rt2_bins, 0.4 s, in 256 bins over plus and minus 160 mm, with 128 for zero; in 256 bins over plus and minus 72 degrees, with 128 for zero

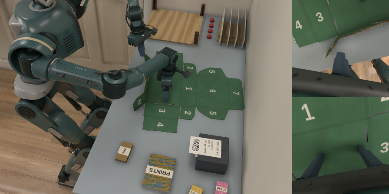R 534 -45 15, 1 0 -100, -1 -100 0, 90. L 401 131 86, 15 -8 -98, -56 -83 -2, 0. Base. Camera 542 -1019 995, -7 69 -72, 99 11 0

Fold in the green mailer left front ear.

0 128 128 128 128 128 128 46 130 131 93 135 141 175 255 128 128 128
